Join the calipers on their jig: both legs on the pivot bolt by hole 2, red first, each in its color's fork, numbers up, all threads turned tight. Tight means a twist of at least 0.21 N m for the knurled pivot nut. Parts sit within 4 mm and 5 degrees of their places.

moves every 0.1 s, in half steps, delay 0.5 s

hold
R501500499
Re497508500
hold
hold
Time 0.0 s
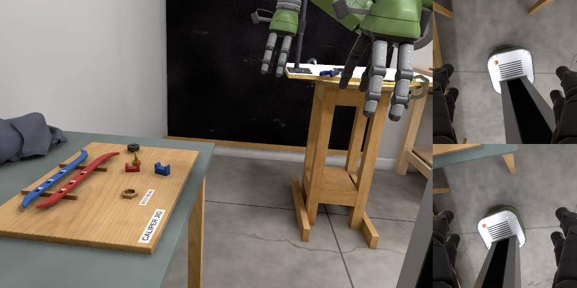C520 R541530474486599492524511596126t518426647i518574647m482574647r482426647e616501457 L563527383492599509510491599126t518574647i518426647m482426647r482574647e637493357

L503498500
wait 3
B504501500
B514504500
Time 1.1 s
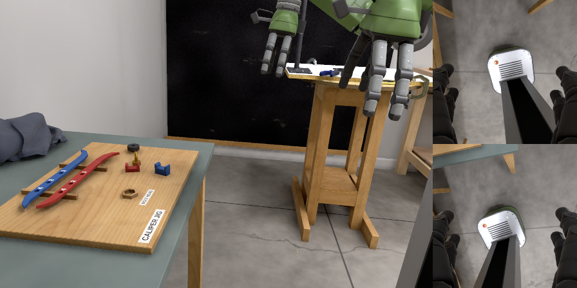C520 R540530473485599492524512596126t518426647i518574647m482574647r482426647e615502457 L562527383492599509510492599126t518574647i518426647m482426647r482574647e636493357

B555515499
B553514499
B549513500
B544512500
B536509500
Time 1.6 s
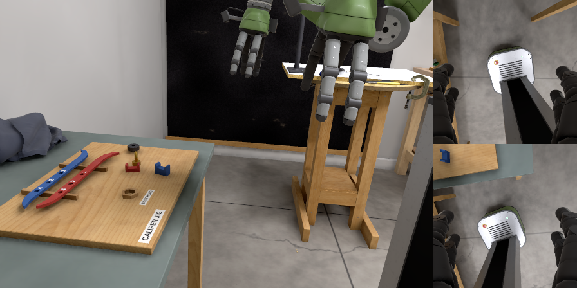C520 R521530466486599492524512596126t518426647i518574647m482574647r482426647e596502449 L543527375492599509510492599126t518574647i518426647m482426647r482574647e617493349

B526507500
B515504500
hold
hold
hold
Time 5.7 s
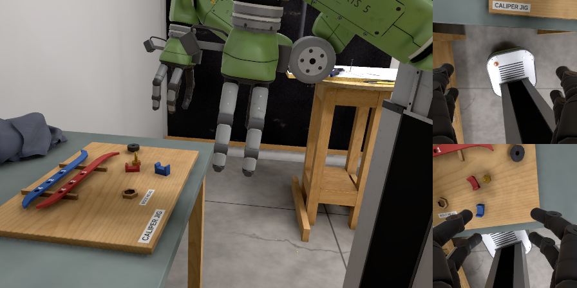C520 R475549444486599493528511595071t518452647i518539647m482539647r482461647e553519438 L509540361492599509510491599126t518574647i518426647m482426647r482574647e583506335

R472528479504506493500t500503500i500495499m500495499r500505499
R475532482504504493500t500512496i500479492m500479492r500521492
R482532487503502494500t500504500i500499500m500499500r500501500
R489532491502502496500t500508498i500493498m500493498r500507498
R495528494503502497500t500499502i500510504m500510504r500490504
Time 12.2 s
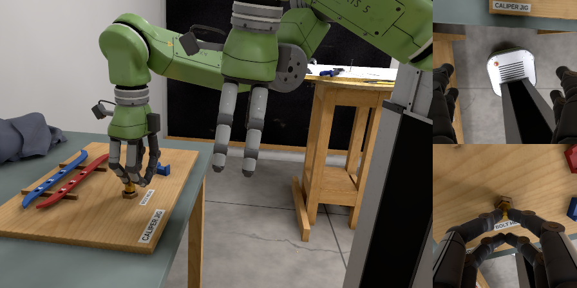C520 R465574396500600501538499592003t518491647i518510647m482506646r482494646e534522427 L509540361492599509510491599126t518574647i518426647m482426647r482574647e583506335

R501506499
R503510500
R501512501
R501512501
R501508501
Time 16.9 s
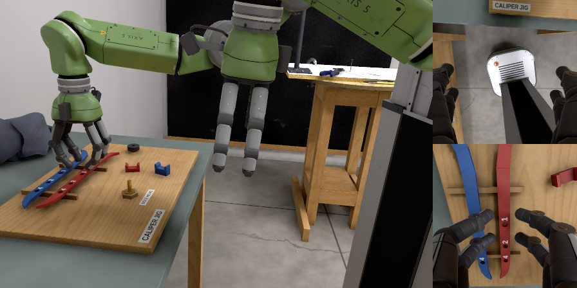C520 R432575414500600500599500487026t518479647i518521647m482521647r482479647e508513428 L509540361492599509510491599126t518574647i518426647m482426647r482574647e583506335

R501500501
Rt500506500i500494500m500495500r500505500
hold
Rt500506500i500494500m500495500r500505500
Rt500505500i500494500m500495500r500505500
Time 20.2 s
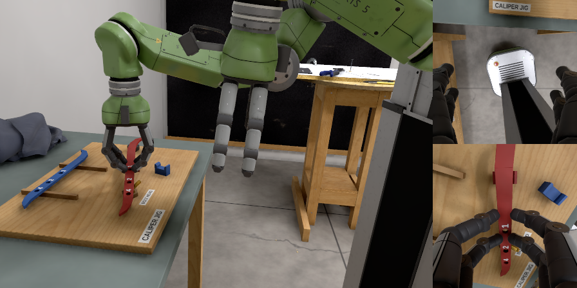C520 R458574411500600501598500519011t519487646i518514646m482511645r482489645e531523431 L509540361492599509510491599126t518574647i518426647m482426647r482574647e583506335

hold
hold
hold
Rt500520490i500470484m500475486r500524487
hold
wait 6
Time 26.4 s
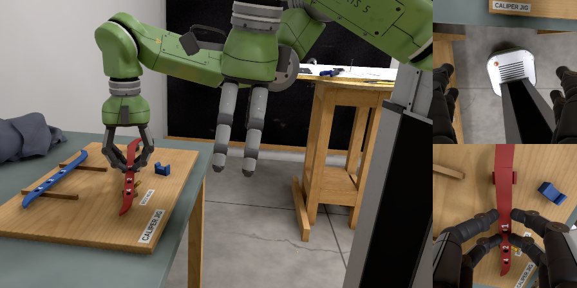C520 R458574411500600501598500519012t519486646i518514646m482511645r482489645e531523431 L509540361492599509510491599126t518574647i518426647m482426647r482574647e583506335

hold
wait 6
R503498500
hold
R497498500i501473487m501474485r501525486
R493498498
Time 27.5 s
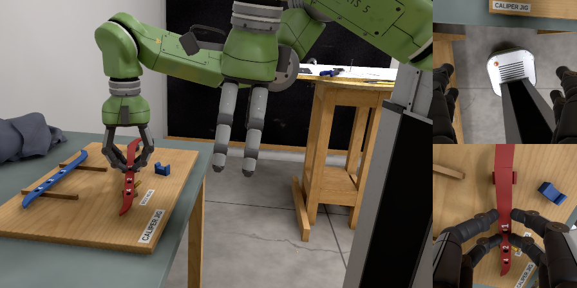C520 R458574411500600501598500519012t519486646i518514646m482511645r482489645e531523431 L509540361492599509510491599126t518574647i518426647m482426647r482574647e583506335

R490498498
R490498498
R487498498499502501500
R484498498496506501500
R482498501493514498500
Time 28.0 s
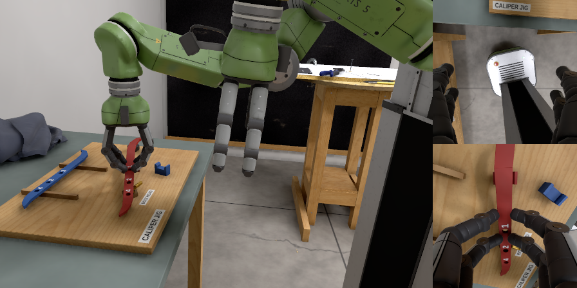C520 R457574411500600501598500519012t519486646i518514646m482511645r482489645e531523431 L509540361492599509510491599126t518574647i518426647m482426647r482574647e583506335

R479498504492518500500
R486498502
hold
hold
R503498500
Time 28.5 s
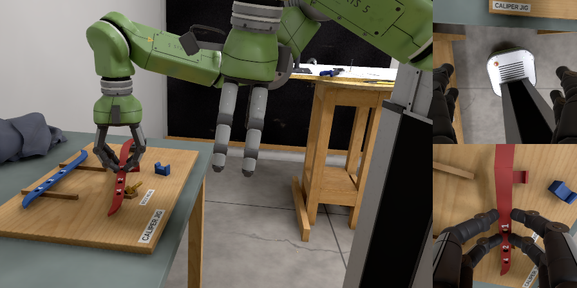C520 R453574410500600499599500516012t519486646i518514646m482511645r482489645e528522430 L509540361492599509510491599126t518574647i518426647m482426647r482574647e583506335

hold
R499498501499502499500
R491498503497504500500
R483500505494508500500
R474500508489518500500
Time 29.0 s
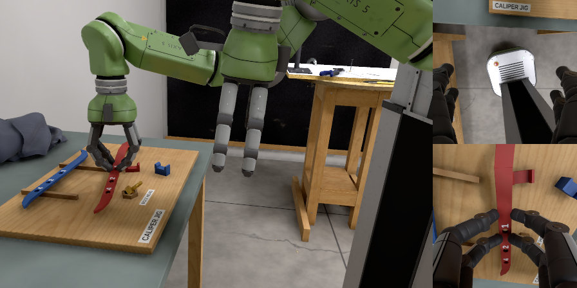C520 R450574411500600496600500509012t519486646i518514646m482511645r482489645e525521430 L509540361492599509510491599126t518574647i518426647m482426647r482574647e583506335

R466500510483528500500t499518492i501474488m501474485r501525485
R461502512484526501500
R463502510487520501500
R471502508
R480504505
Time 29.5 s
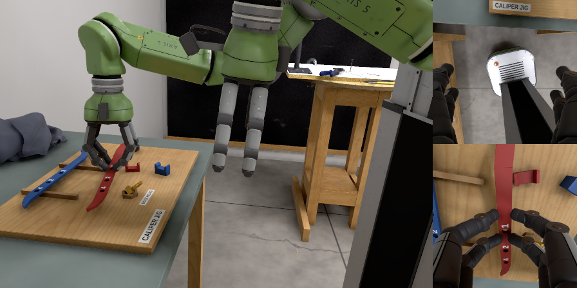C520 R448574411500600492600500504012t519486646i518514646m482511645r482489645e523520431 L509540361492599509510491599126t518574647i518426647m482426647r482574647e583506335

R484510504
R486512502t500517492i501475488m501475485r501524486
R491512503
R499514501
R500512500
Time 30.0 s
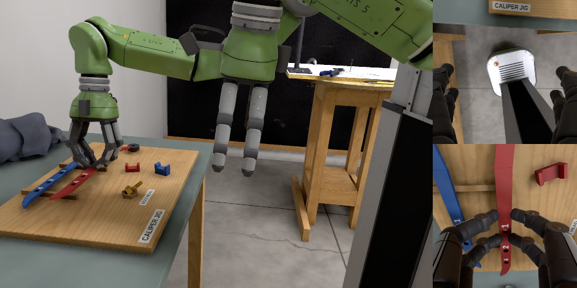C520 R438575413499598482599499487012t518486646i518514647m482511645r482489645e516518433 L509540361492599509510491599126t518574647i518426647m482426647r482574647e583506335

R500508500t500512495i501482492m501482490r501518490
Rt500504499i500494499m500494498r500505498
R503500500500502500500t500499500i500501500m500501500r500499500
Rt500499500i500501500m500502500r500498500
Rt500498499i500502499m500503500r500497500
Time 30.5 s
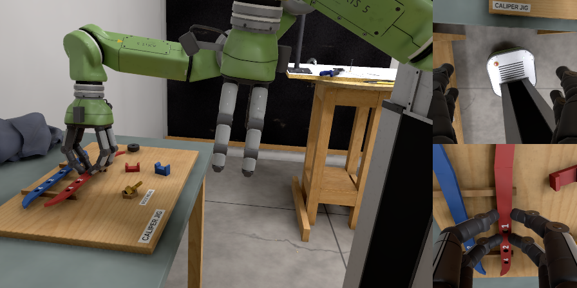C520 R435579414498598482599499487012t518486646i518514647m482511645r482489645e513517433 L509540361492599509510491599126t518574647i518426647m482426647r482574647e583506335

Rt500498499i500502499m500504500r500496500
Rt500494500i500506500m500507501r500493501
Rt500494500i500506500m500507501r500492501
Rm500507501r500493501
Rt500498500r500495501
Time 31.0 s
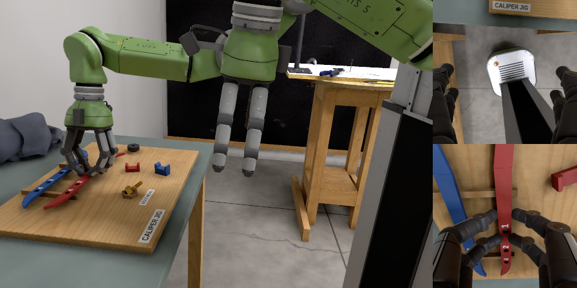C520 R435579414498598482599499487016t518484647i518516647m482512645r482488645e513517433 L509540361492599509510491599126t518574647i518426647m482426647r482574647e583506335

Rm500503501r500497501
R500498500
hold
hold
R503496500
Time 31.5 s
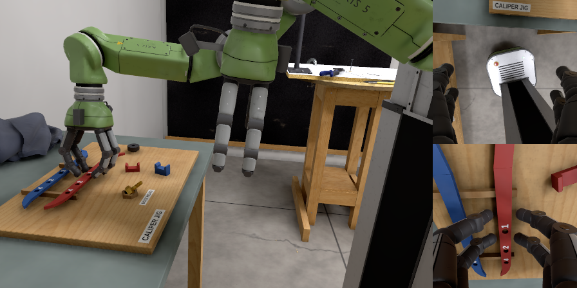C520 R435580414498598482599499487029t518478646i518522646m482521646r482480646e513517433 L509540361492599509510491599126t518574647i518426647m482426647r482574647e583506335

R503484500
R504470499
R514454495498508504500
R526450489498520507500
R536464485497530508500
R540484484494534511500t500502500i500498500m500498500r500501500
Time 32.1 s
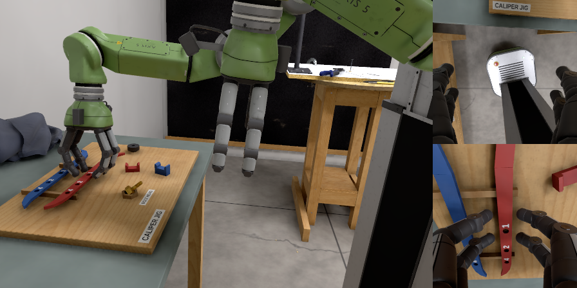C520 R435579414498598482599499487029t518477646i518523646m482523646r482478646e513517433 L509540361492599509510491599126t518574647i518426647m482426647r482574647e583506335

R537496484493536513500t500504499i500494498m500494498r500506498
R533500485493538513500t500501500i500498500m500498500r500501500
R531500487490538512500t500504499i500493498m500493498r500507498
R531500487487536512500t500499501i500502501m500502501r500498501
R530500488487534512500i500502501
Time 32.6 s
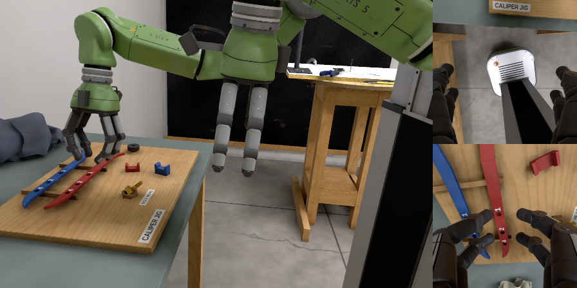C520 R439569412491598482596504473029t518477646i518523646m482523646r482478646e521520433 L509540361492599509510491599126t518574647i518426647m482426647r482574647e583506335

R530500488487534512500
R531500487484536512500
R531500487484536512500
R533502488483534514500
R536502485481532512500
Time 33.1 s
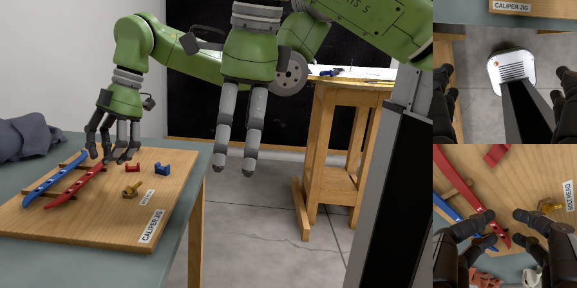C520 R448569408473594480580511442020t518481646i518518645m482517645r482482645e539526434 L509540361492599509510491599126t518574647i518426647m482426647r482574647e583506335

R542504483480532511500
R543504481480530511500
R540504484486520508500
R531500487493508504500
R517500492496502501500
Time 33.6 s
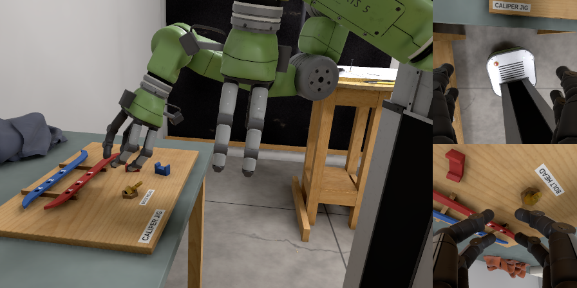C520 R455569404455587479556509418025t518479647i518521647m482521646r482479646e557528438 L509540361492599509510491599126t518574647i518426647m482426647r482574647e583506335

hold
R500502500500500500500
hold
hold
R496508498500502500500
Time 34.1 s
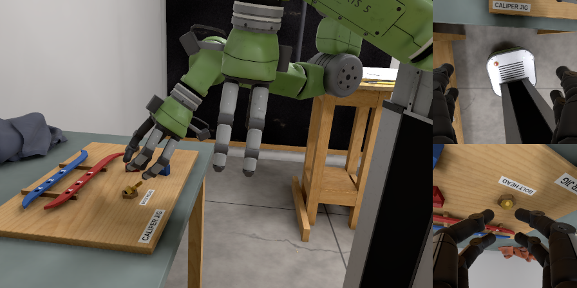C520 R465569400444580478537500407025t518479647i518521647m482521646r482479646e571527444 L509540361492599509510491599126t518574647i518426647m482426647r482574647e583506335

R490518495
R489522494500502500500
R489522494500502500500
R490518495500502500500
R494512497
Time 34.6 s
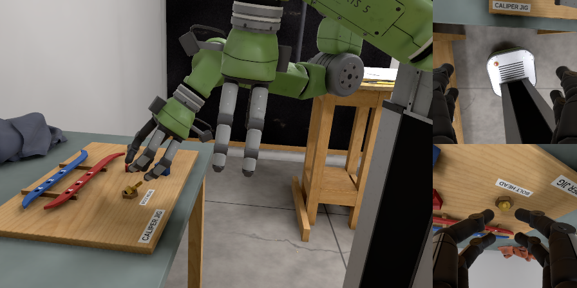C520 R466570399444580478536500407025t518479647i518521647m482521646r482479646e571527444 L509540361492599509510491599126t518574647i518426647m482426647r482574647e583506335

hold
R501502501
R501500501t500503500i500497500m500498500r500502500
Rt500506500i500495500m500496500r500504500
Ri500495500m500495500
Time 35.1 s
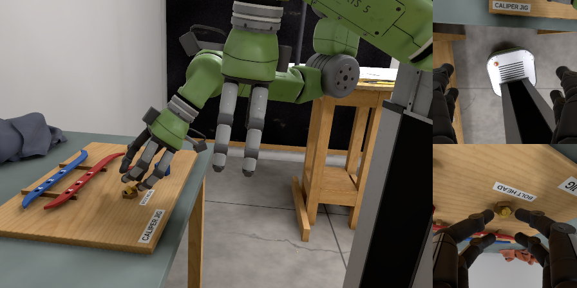C520 R463575398443580479535500406025t518479647i518521647m482521646r482479646e568528443 L509540361492599509510491599126t518574647i518426647m482426647r482574647e583506335

Rt500506500i500495500m500495500r500504500
Rt500506500i500495500m500495500r500504500
Rt500506500i500495500m500495500r500504500
Rt500506500i500495500m500495500r500504500
Rt500506500i500495500m500495500r500504500
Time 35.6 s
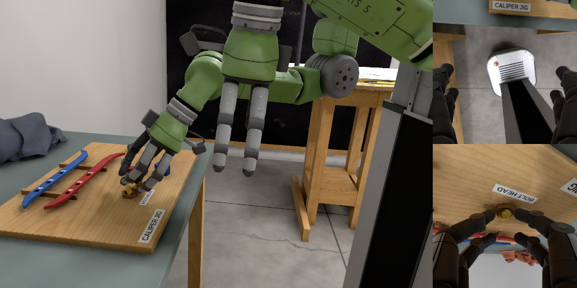C520 R462576398443580479534500406021t518482647i518519647m482519646r482480646e568528443 L509540361492599509510491599126t518574647i518426647m482426647r482574647e583506335

Rt500501499i500499499m500495500r500505500
Rt500500499i500500499m500495500
Rm500495500r500505500
Rm500496500r500505500
Rr500505500
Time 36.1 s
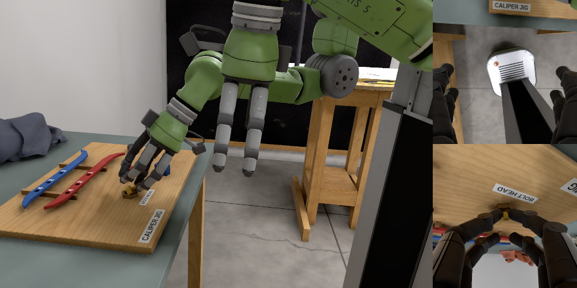C520 R462576398443580479534500406006t518490647i518512647m482512646r482486646e568528443 L509540361492599509510491599126t518574647i518426647m482426647r482574647e583506335

Rt500503499i500496499m500496499r500503499
Rt500506498i500491497m500491496r500507496
Rt500506497m500491495
Rt500507497i500491496m500491495r500508496
Ri500492497m500492496
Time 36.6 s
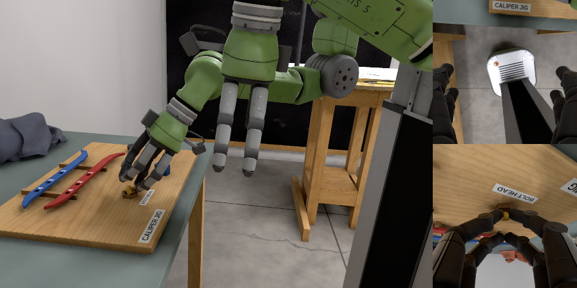C520 R462576398443580479534500406006t518491647i518513647m482506647r482492647e568528443 L509540361492599509510491599126t518574647i518426647m482426647r482574647e583506335

hold
hold
R500496500
R500492500501500499500
R499488499504500493500
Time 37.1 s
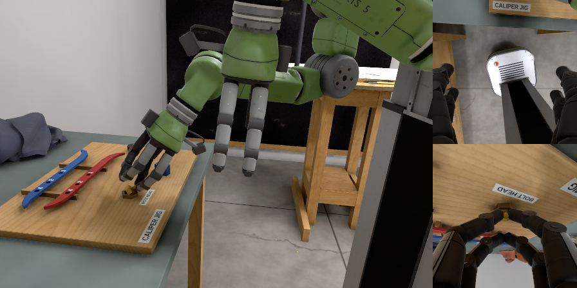C520 R462576398443580479534500406003t518492646i518511646m482505646r482493646e568528443 L509540361492599509510491599126t518574647i518426647m482426647r482574647e583506335

R496486498506500486500
R492486497509500475500
R489490497514498465500
R485492495517498457500
R483494494520498451500
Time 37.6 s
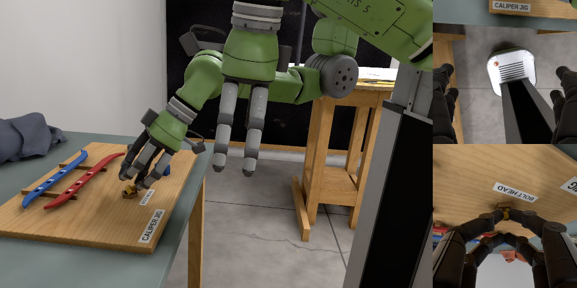C520 R462575398444580479534500406003t518492646i518511646m482505646r482493646e568528443 L509540361492599509510491599126t518574647i518426647m482426647r482574647e583506335

R483496491520498451500
R485500493518498450500
R486502494518498452500
R486504494518498455500
R489506494515498461500
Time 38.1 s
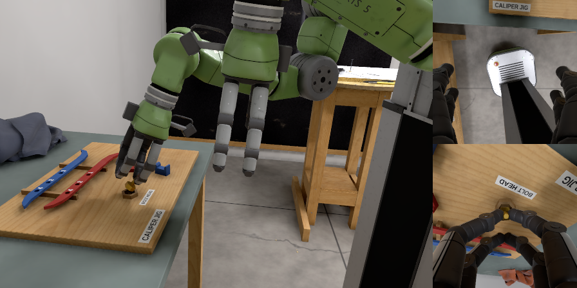C520 R460573398466593488535501406003t518492646i518511646m482505646r482493646e551528435 L509540361492599509510491599126t518574647i518426647m482426647r482574647e583506335

R492508497512498466500
R496508498509500475500
R499504499507500485500
R501502501504500493500
hold
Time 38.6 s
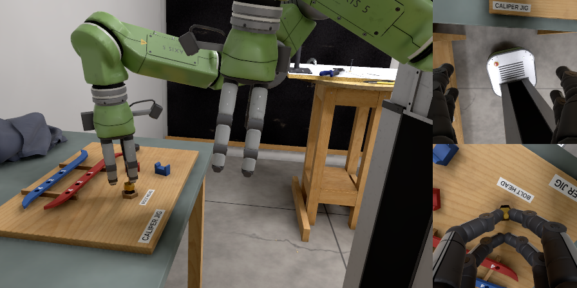C520 R457574396510599505537500407003t518492646i518511646m482505646r482493646e521519423 L509540361492599509510491599126t518574647i518426647m482426647r482574647e583506335

hold
hold
R501498501494498500500
R501500501492498500500
R501500504492500500500
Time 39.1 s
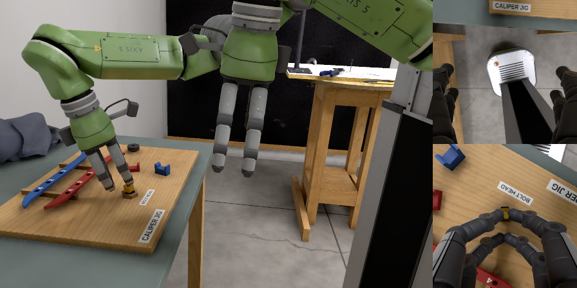C520 R456576396531594513538500408003t518492646i518511646m482505646r482493646e508510417 L509540361492599509510491599126t518574647i518426647m482426647r482574647e583506335

R504502504493500498500
R503506503
R501510501497500500500
R501510499
R503510500
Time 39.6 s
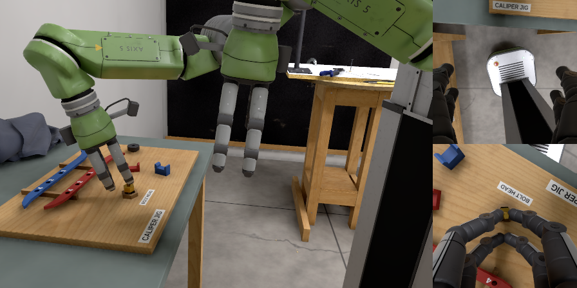C520 R456576396531595510539497408003t518492646i518511646m482505646r482493646e508510418 L509540361492599510510491599126t518574647i518426647m482426647r482574647e583506335

hold
R501502501
hold
hold
Rt500504499i500493498m500494498r500506498
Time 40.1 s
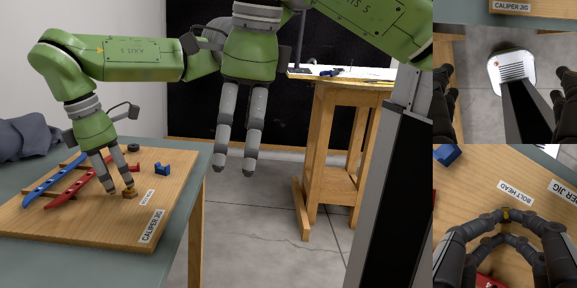C520 R456578396531595506539493408003t518492646i518511646m482505646r482493646e508511419 L509540361492599509510491599126t518574647i518426647m482426647r482574647e583506335

Rt500501499i500498499m500498499r500502499
Rt500499500i500501500m500501500r500499500
Rt500499500i500501500r500499500
Rt500498500i500502500m500502500r500498500
Rt500497500i500502500m500502500r500498500
Rt500494500i500506500m500507500r500494500
Rt500491500i500509500m500512500r500490500
Ri500506500m500511500r500491500
Ri500502500m500508500
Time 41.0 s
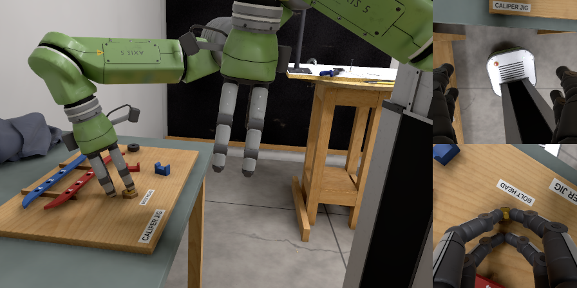C520 R456579396531595506539493408006t518491647i518513647m482506647r482491647e508511419 L509540361492599509510491599126t518574647i518426647m482426647r482574647e583506335

Rt500498500r500497500
hold
hold
hold
R501484501t500496500i500504500m500504500r500496500
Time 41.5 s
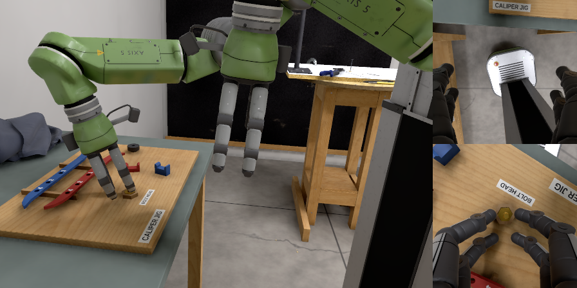C520 R456579396531595506539493408023t518481647i518521647m482517646r482482646e508511419 L509540361492599509510491599126t518574647i518426647m482426647r482574647e583506335

R500470503500498503500
R488460514494484511500
R475458526487466515500m500502500
R465472536483444516500
R461488537481428518500e508512520
R459498538482422519500e508514520
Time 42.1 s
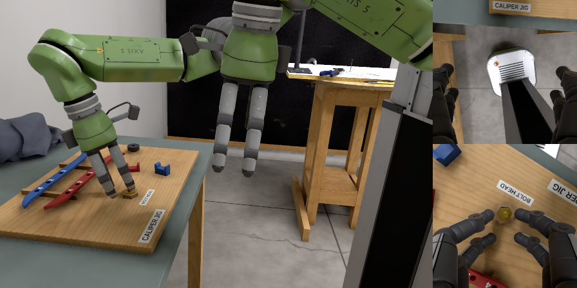C520 R456577396531595506539493408027t518478647i518521647m482521646r482479647e508511419 L509540361492599509510491599126t518574647i518426647m482426647r482574647e583506335

R461502537487420518500e507510519
R459502536491426517500
R461504534493438515500
R468506530495460510500
R477506522500482506500
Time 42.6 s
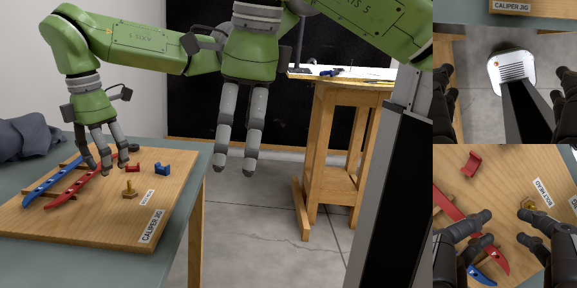C520 R447570404514599503577491437031t518476647i518524647m482524647r482476647e511513424 L509540361492599509511491599126t518574647i518426647m482426647r482574647e583506335

R488502511500494503500
hold
hold
hold
hold
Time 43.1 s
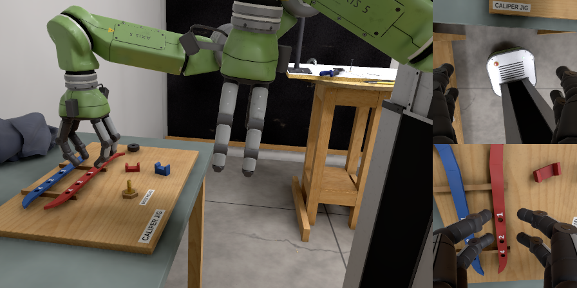C520 R436572413502600500599498486032t518476647i518524647m482524647r482476647e511514428 L509540361492599509510491599126t518574647i518426647m482426647r482574647e583506335

R503510500
R503524500501502501500
R503530500
R501528501
R501522501
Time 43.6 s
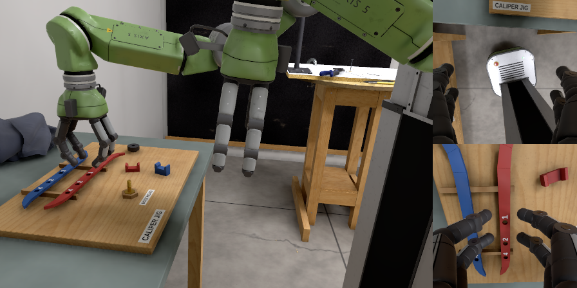C520 R435572413501600500599499487032t518476647i518524647m482524647r482476647e510514428 L509540361492599509510491599126t518574647i518426647m482426647r482574647e583506335

R503516500
R503508500
hold
hold
Rt500503500i500497500m500497500r500503500
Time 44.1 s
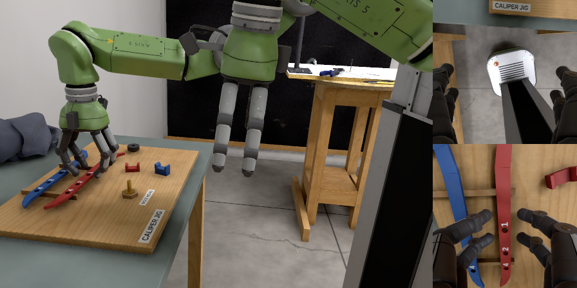C520 R435579414501600500599499487032t518476647i518524647m482524647r482476647e511515428 L509540361492599509510491599126t518574647i518426647m482426647r482574647e583506335

Rt500508500i500491500m500492500r500508500
Rt500507500i500494500m500494500r500506500
Rt500509497i500486495m500486495r500514495
Rt500501500i500498500m500498500r500502500
Ri500501501m500500501r500500501
Rt500513495i500483493m500483493r500517493
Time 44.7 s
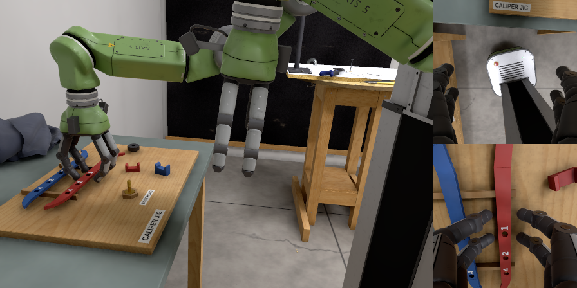C520 R435581414500600500599500487031t518477647i518523647m482524647r482477647e511515428 L509540361492599509510491599126t518574647i518426647m482426647r482574647e583506335

Rt500526486i500464479m500464479r500536479
Rt500533479i500455467m500455467r500545467
Rt500531481i500457469m500457470r500543470
Ri500457469m500457470r500542470
hold
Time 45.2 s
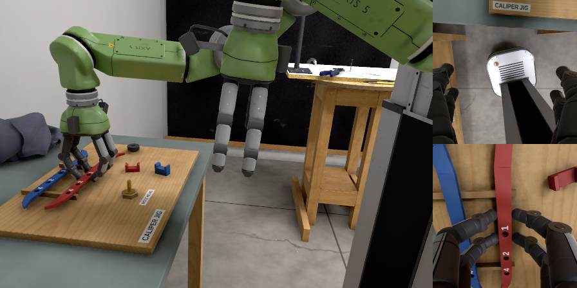C520 R435581414500600500599500487017t518483646i518516647m482517646r482484646e511515428 L509540361492599509510491599126t518574647i518426647m482426647r482574647e583506335

hold
R501486499
R504472499499498501500
R516456499500492500500
R533448499500484500500
R558462495500472500500
R579482491501462499500
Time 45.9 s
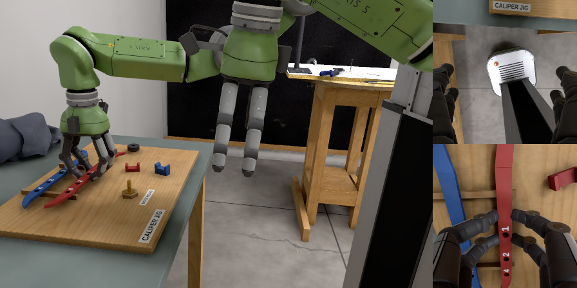C520 R435581414500600500599500487011t518487645i518514645m482514645r482487645e511515428 L509540361492599509510491599126t518574647i518426647m482426647r482574647e583506335

R579494491501466499500
R565498493501476499500
R545500496500488497500
R530500497500494497500
R516500499
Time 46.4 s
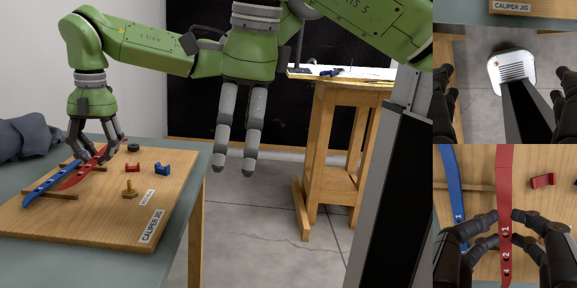C520 R442571413499600500600501499011t518487645i518514645m482514645r482487645e518517429 L509540361492599509510491599126t518574647i518426647m482426647r482574647e583506335

R507500499500500500500
hold
hold
R501502501499500499500
R501508501
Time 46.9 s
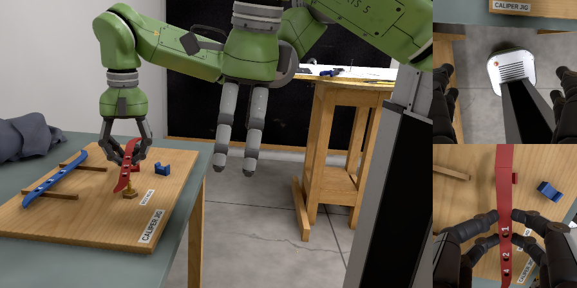C520 R457570411500600501598500518011t518487645i518514645m482514645r482487645e530521430 L509540361492599509510491599126t518574647i518426647m482426647r482574647e583506335

R501514501
R500518500
R501516499
R503512500
R503510500
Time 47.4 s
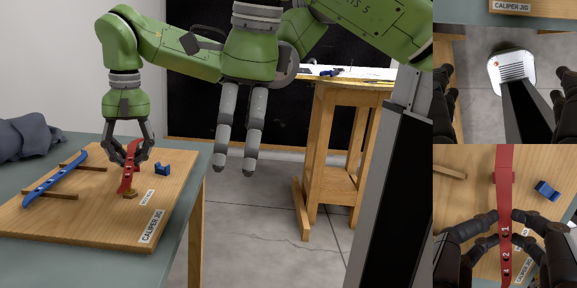C520 R458571411501600500598499518011t518487645i518514645m482514645r482487645e531521431 L509540361492599509510491599126t518574647i518426647m482426647r482574647e583506335

R501510501
R501506501
hold
hold
R504506502498500504500
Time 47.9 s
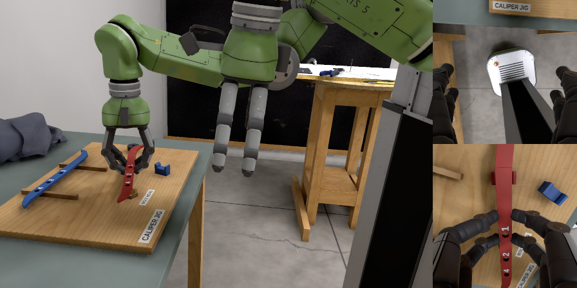C520 R458575411501600500598499518011t518487645i518514645m482514645r482487645e531522431 L509540361492599509510491599126t518574647i518426647m482426647r482574647e583506335

R504512502498500507500
R504516502500500506500
R503518500
R500516500
R500510500t500524487i500465478m500465479r500534479
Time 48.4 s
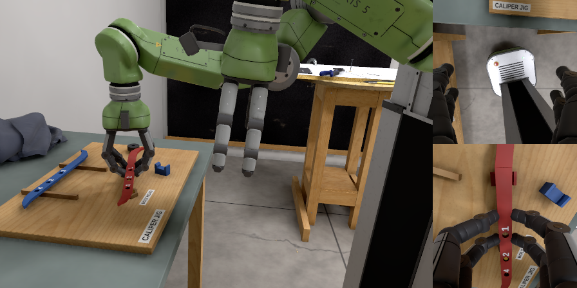C520 R458576411500600500598500518011t518487645i518514645m482514645r482487645e531522431 L509540361492599509510491599126t518574647i518426647m482426647r482574647e583506335

R503506500t500508497i500487495m500487495r500513495
Rt500499500i500500501m500500501r500500501
Rt500499500i500501500m500501500r500499500
Rt500499500i500502500m500501500r500499500
Rt500499499i500502499m500502499r500499499
